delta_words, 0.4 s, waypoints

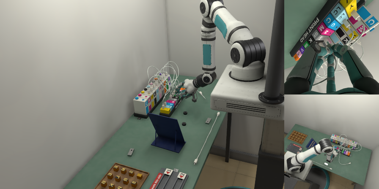R 147 848 1543, -69 58 43, -43 -81 39, 6, tips 0 -9 142, 12 -4 149, 11 6 144, -9 7 143, -11 -4 149. Base. Camera 1775, -5 48 88, 99 10 0

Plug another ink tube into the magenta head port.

R left 31 down 19 away 10 tipaway 3 ccw 6 close 6t500504498i475508483m487492491r511490491l525509482
